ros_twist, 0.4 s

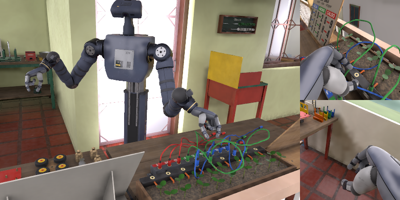R 419 -413 214, 36 16 -92, 74 -65 17, 15, tips 15 25 124, 15 68 126, 6 43 74, -10 40 66, -21 39 59. L 507 564 160, 52 33 -79, 40 -91 -11, 15, tips 15 -25 124, 15 -68 126, 7 -43 74, -10 -40 66, -22 -39 59. Base. Camera 1451 557 611, -91 -26 -32, -29 96 4

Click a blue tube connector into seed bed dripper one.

right_twist: {linear: {x: 0.000, y: 0.000, z: 0.000}, angular: {x: 0.00, y: 0.00, z: 0.00}}
right_gripper: {position: 0.015}
right_thumb: {thumb_x: 0.000, thumb_y: 0.000, thumb_z: 0.000}
right_index: {index_x: 0.000, index_y: 0.000, index_z: 0.000}
right_middle: {middle_x: 0.000, middle_y: 0.000, middle_z: 0.000}
right_ring: {ring_x: 0.000, ring_y: 0.000, ring_z: 0.000}
right_little: {little_x: 0.000, little_y: 0.000, little_z: 0.000}
left_twist: {linear: {x: -0.195, y: 0.055, z: 0.108}, angular: {x: 0.08, y: 0.47, z: -0.26}}
left_gripper: {position: 0.015}
left_thumb: {thumb_x: 0.000, thumb_y: 0.000, thumb_z: 0.000}
left_index: {index_x: 0.000, index_y: 0.000, index_z: 0.000}
left_middle: {middle_x: 0.000, middle_y: 0.000, middle_z: 0.000}
left_ring: {ring_x: 0.000, ring_y: 0.000, ring_z: 0.000}
left_little: {little_x: 0.000, little_y: 0.000, little_z: 0.000}
cmd_vel: {linear: {x: 0.000, y: 0.000}, angular: {z: 0.000}}
